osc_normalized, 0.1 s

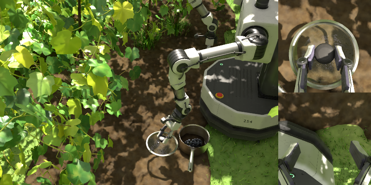R 268 -252 262, 0 1 -100, -4 -100 -1, 96. L 454 475 169, 41 41 -82, 70 -71 0, 39. Camera 326 1671 1603, 16 -72 -67, -98 -22 0

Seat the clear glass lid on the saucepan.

[0.000, 0.000, 0.000, 0.000, 0.000, 0.000, -1.00, -0.111, -0.087, 0.024, -0.001, -0.003, 0.006, 1.00]
